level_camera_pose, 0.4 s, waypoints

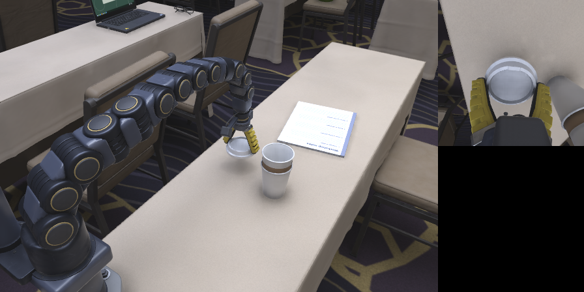R 61 639 869, 1 100 1, 83 0 -56, 66. Camera 1483, 0 60 80, 100 0 0
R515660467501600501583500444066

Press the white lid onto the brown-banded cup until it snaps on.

R521639461501600501583500444063
